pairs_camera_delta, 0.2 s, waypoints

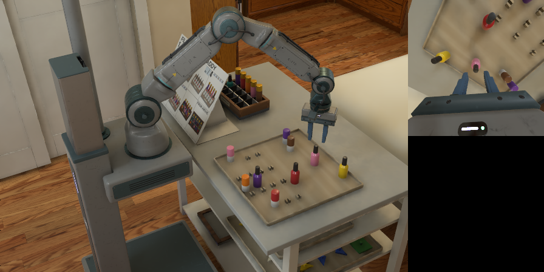R 390 5 1725, 5 81 59, -93 -18 33, 36. Camera 1161, -5 -81 -59

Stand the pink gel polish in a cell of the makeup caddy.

position x=+4 y=+4 z=-1 rotation rx=+0.1 ry=-0.1 rz=+0.2
